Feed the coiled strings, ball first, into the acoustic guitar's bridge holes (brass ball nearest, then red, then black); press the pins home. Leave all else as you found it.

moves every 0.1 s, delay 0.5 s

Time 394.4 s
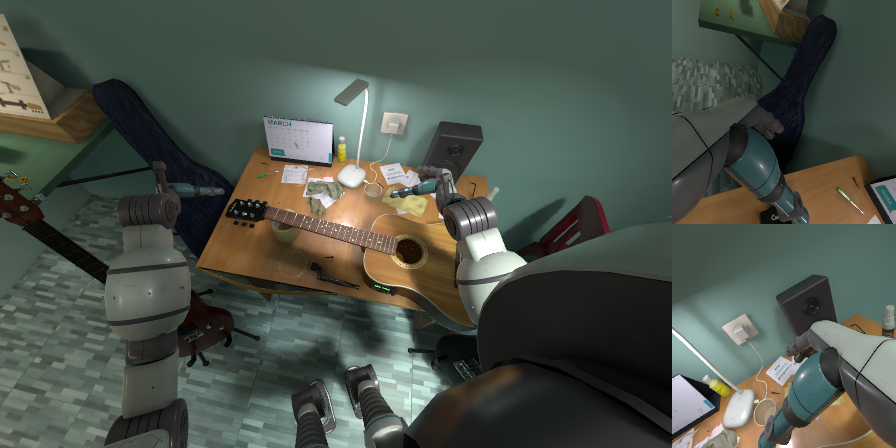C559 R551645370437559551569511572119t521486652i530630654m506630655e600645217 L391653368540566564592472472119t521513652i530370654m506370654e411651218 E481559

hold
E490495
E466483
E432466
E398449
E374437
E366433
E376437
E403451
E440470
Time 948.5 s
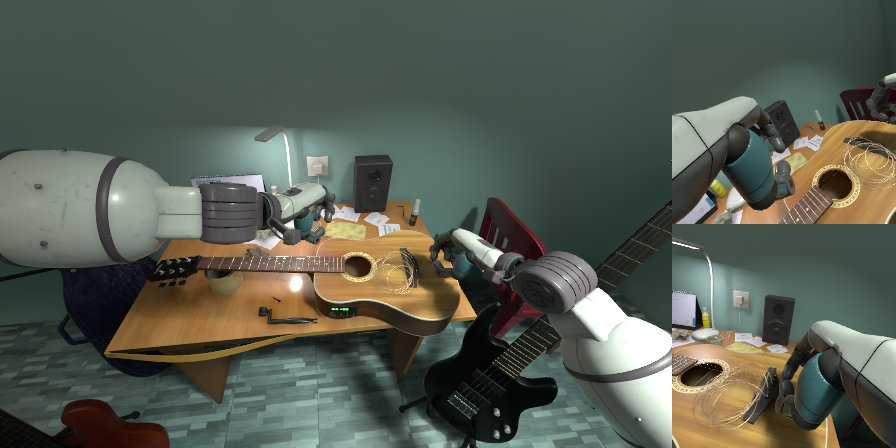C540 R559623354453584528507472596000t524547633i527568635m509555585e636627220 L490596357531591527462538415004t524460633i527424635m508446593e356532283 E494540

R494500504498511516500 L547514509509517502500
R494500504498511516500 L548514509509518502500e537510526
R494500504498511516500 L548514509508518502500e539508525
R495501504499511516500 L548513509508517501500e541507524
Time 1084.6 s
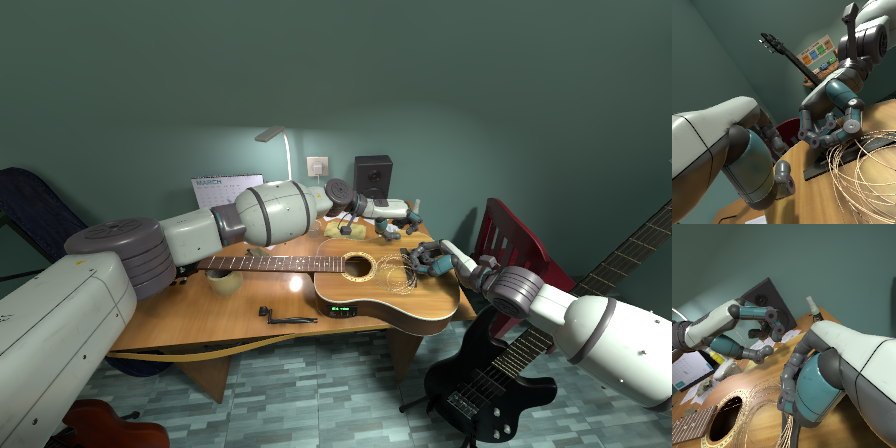C540 R549635366414546522527504596000t523551632i528563635m509556579e657595238 L548628386550587505414550491005t524460633i527424635m508446593e412577316 E494540

hold
hold
hold
hold
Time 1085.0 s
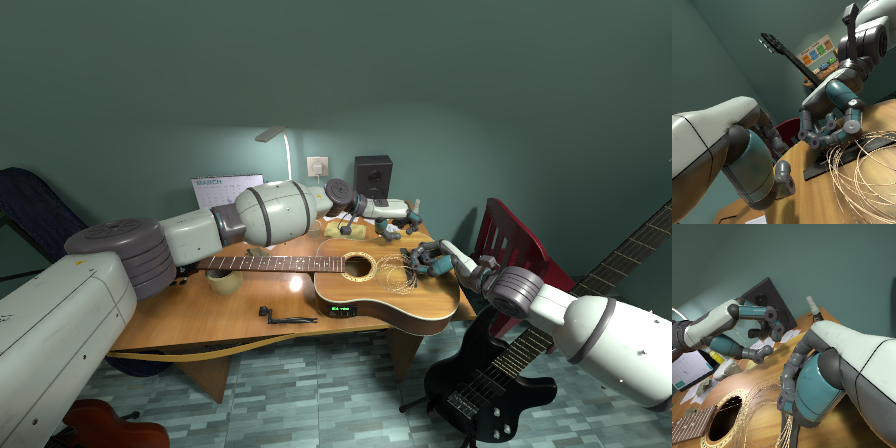C540 R549635366414546522526504596000t523551632i528563634m509556579e657595238 L548628386550587505414550491005t524460633i527424635m508446593e412577316 E494540

hold
R497516500
R498516500
R498517501
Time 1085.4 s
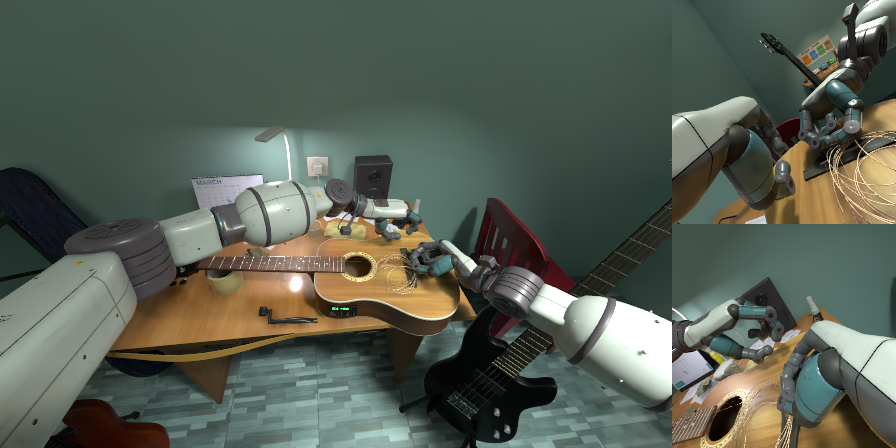C540 R549635366414546522526504596000t523551632i528563634m509556579e657595238 L548628386550587505414550491005t524460633i527424635m508446593e412577316 E494540

R498518501
hold
hold
hold
hold
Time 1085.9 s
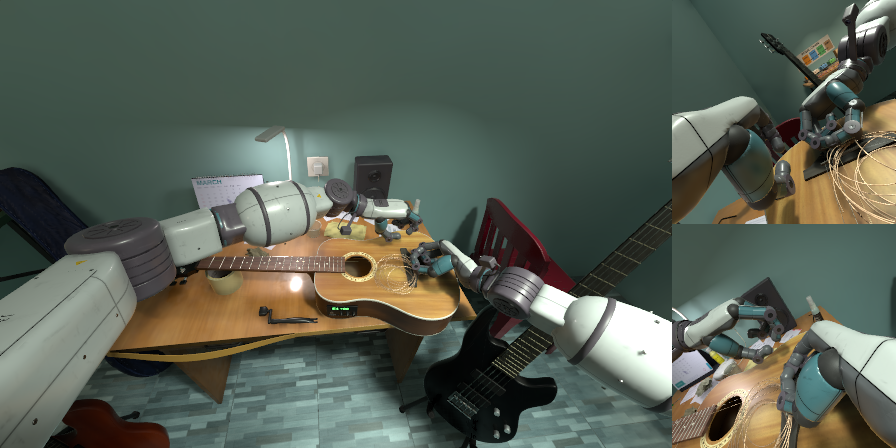C540 R549635366414546522526504596000t523551632i528563634m509556579e658595238 L548628386550587505414550491005t524460633i527424635m508446593e412577316 E494540

hold
hold
R498513500
R499508500
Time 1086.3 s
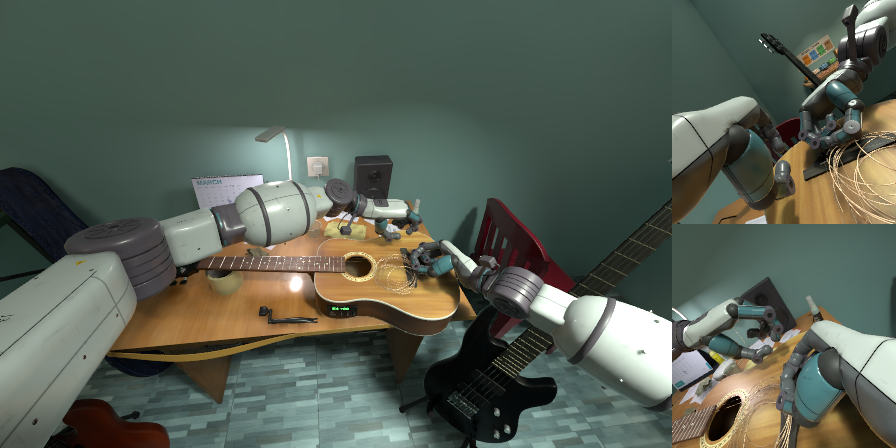C540 R549635366414546522526504596000t524551632i528563634m509556579e658595238 L548628386550587505414550491005t524460633i527424635m508446593e412577316 E494540

R499504500e499503497
R500500500
R503494499
R508488498
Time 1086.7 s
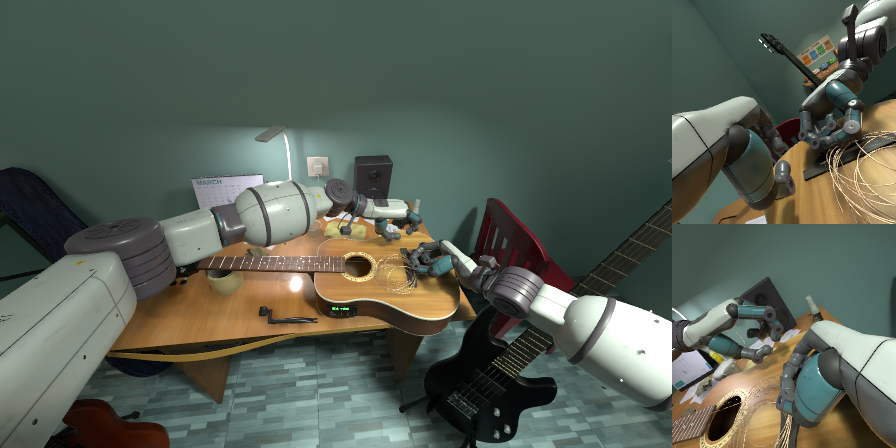C540 R549635366414546522526504596000t524551632i528563634m509556579e658595238 L548628386550587505414550491005t524460633i527424635m508446593e412577316 E494540

R512482496
R514482495
R509488497
R504496499
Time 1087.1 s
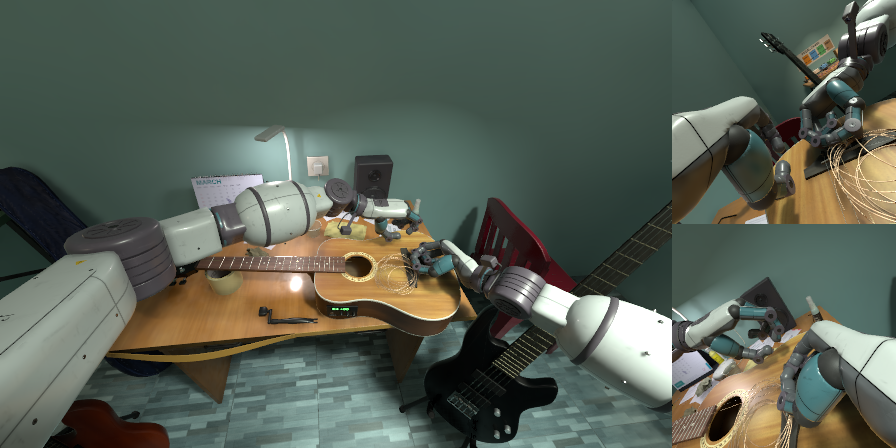C540 R549635365414546522527504596000t523551632i528563635m509556579e658593237 L548629386550587505414550491005t524460633i527424635m508446593e412576315 E494540

Rt504512494i502490493m500500501
Rm500499502
Rt504509496i502492495m500500498
R500500500t503507496i500495496
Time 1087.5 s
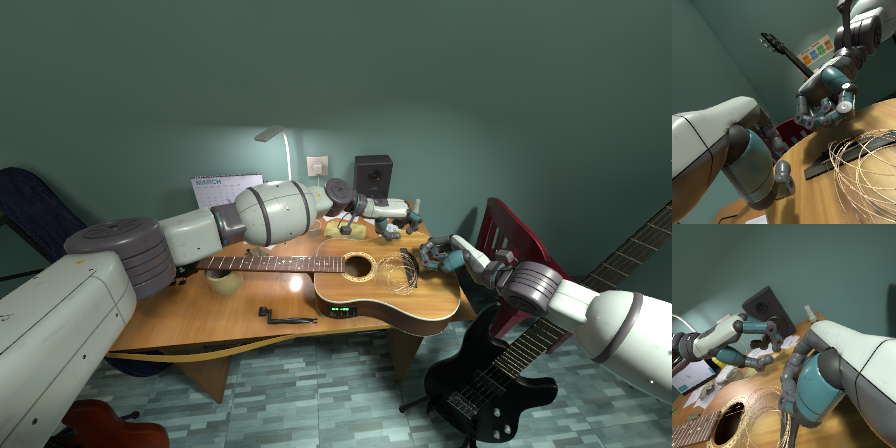C540 R554628363414545522527504596000t522551632i528563635m509556579e661587236 L548628386550587505414550491005t524460633i527424635m508446593e412576315 E494540

Rt503503498i499498498
Rt502499500i498501500m500501497
Rt501498500i499501500m500500501
R498502499m500499504
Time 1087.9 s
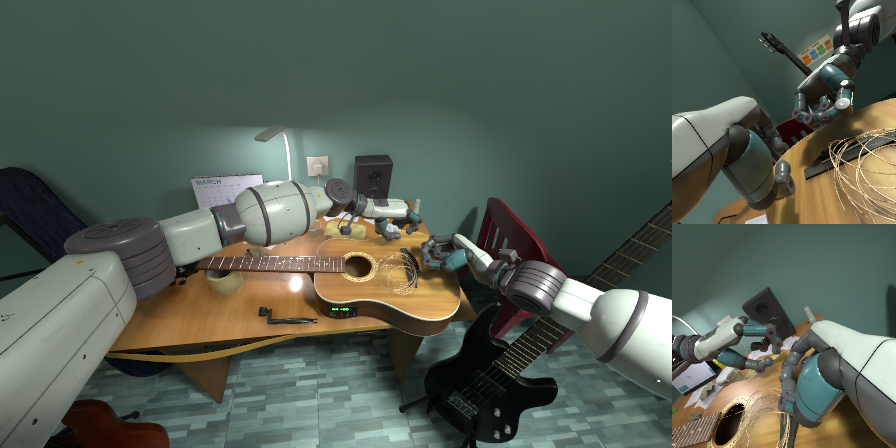C540 R555627363414545522527504596000t522552632i530563635m509555580e662585235 L548629386550587505414550491005t524460633i527424635m508446593e412576315 E494540

R494506498i500501500m500499507
R489510497m500499506
R487512496m500500504
R489512497t502505498i501495497m500499503
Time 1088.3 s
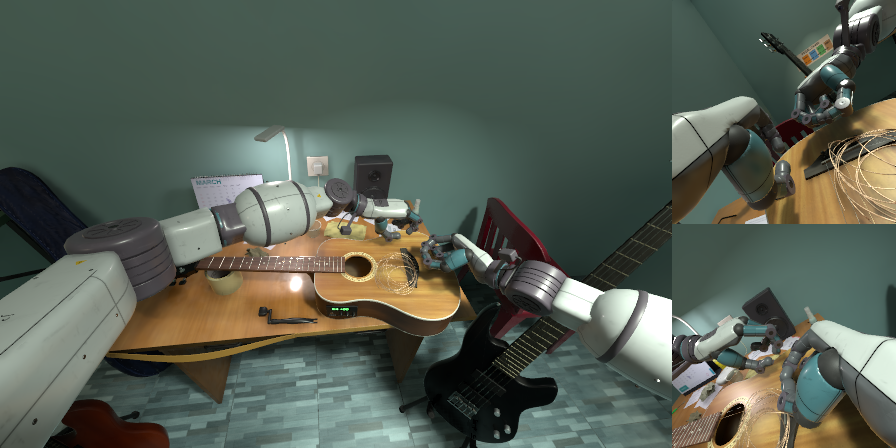C540 R555627363414545522527504596000t523550632i529565635m509556576e662585235 L548629386550587505414550491005t524460633i527424635m508446593e412576315 E494540

R494510498t503512493i501488492m500500501
R498508500t504517490i503484489m500500498
R499507500t503512493i502489493m500500496
R499506500t502507496i502493496
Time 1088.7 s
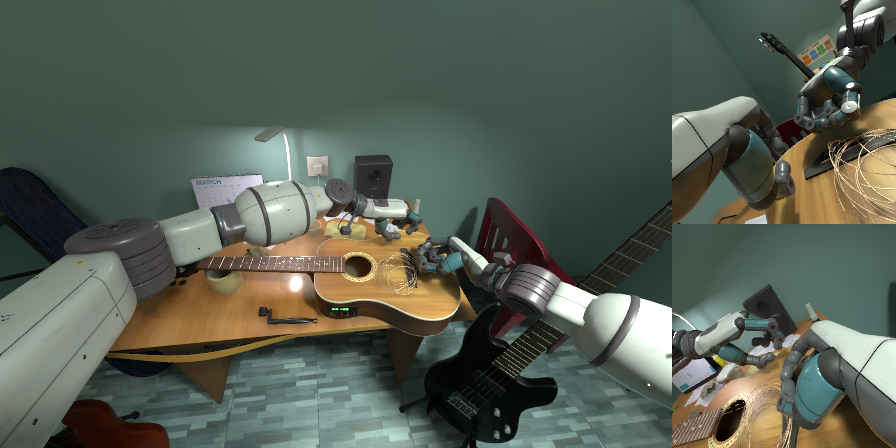C540 R552630363414545522527504596000t523549632i529566635m509555583e661588235 L548629386550587505414550491005t524460633i527424635m508446593e412576315 E494540

R499506500t502505498i502494498m500500496
R500505500t504512494i504488493
R499507500t504516492i503484491m500501498
R499508501t504517491i504483490m500501499
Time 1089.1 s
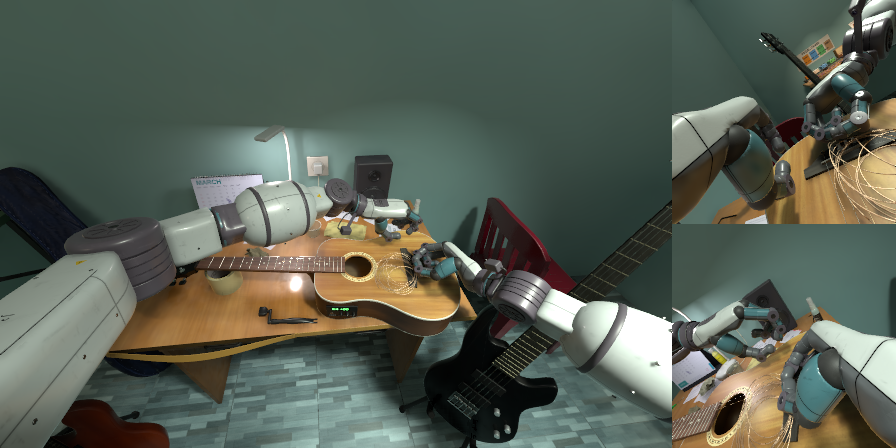C540 R549633362414545522527504596000t523551631i528564634m509555584e659594234 L548629386550587505414550491005t524460633i527424635m508446593e412576315 E494540

hold
Ri504483489
R499508500t504518490
hold
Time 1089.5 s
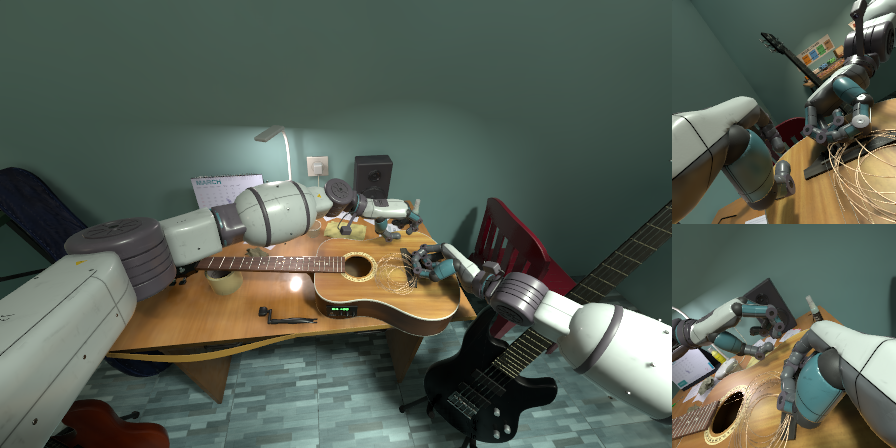C540 R549635362413545522527503596000t523551631i529564634m509555579e658595234 L548629386550587505414550491005t524460633i527424635m508446593e412576315 E494540

Rt504519491i504482489
hold
hold
hold
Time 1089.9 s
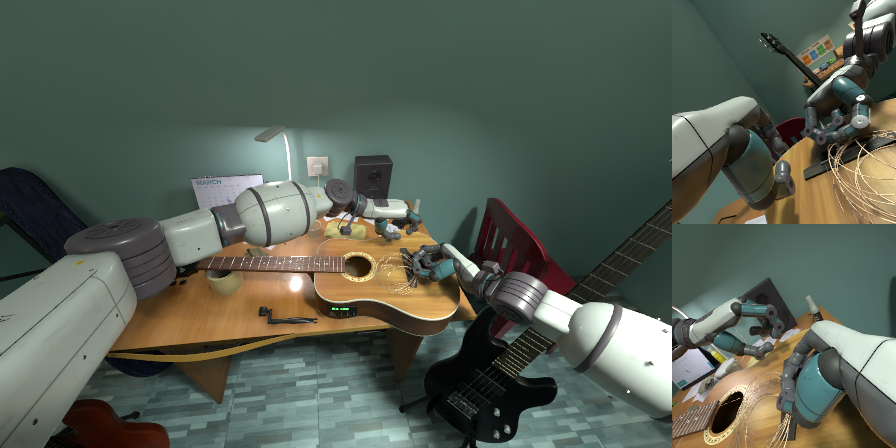C540 R549635363414545522527503596000t524551631i528564634m509556578e658595235 L548629386550587505414550491005t524460633i527424635m508446593e412577315 E494540

R499509501
R499511501
R498512501
R498513501
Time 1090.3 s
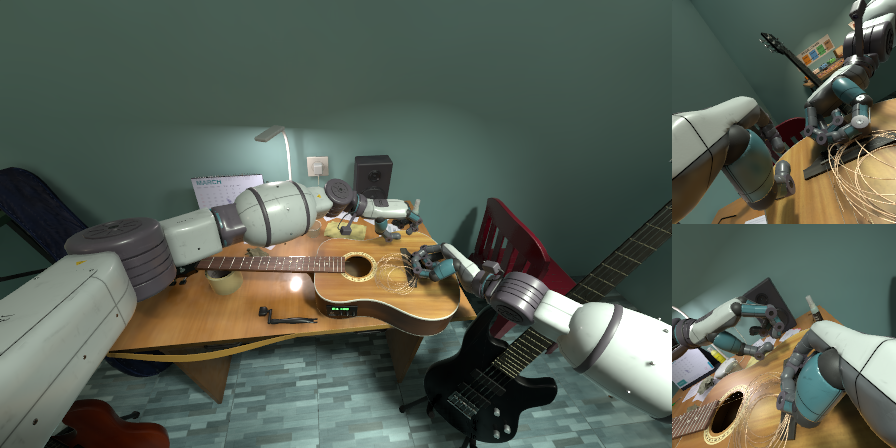C540 R549635362414545522527504596000t524551632i528564635m509556578e658595235 L548629386550587505414550491005t524460633i527424635m508446593e412577316 E494540

R498515501
hold
R498515501
hold
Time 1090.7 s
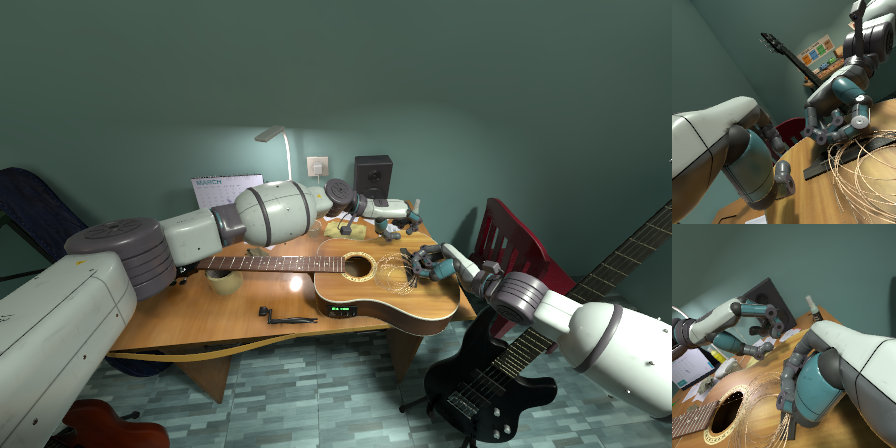C540 R549635363414545522527503596000t524551632i528564635m509556578e658595235 L548629386550587505414550491005t524460633i527424635m508446593e412577316 E494540

hold
hold
Rt503519490
hold
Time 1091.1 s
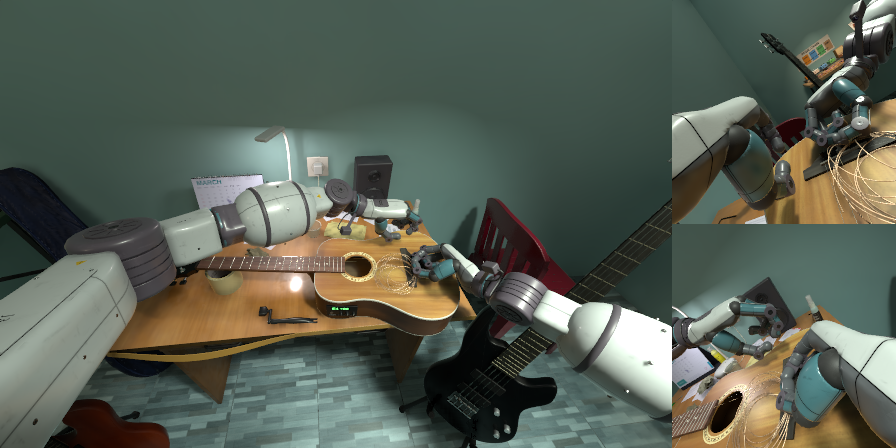C540 R549636363414545522526503596000t524551632i528564635m509556578e658595235 L548629386550587505414550491005t524460633i527424635m508446593e412577316 E494540

R498514501
R498509500
R499504500
R499498500
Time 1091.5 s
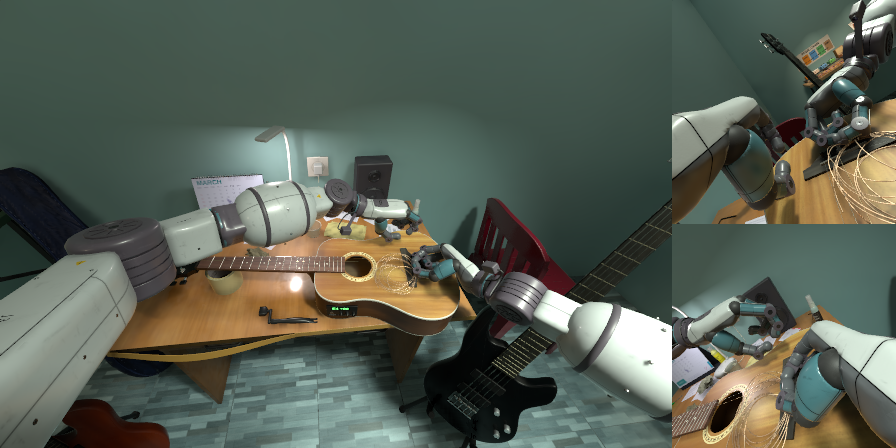C540 R549636363414545522526504596000t524551632i528564635m509556578e658595236 L548629386550587505414550491005t524460633i527424635m508446593e412577316 E494540

R499493500
R499493500
Rt504515492i503485490
Ri503486491
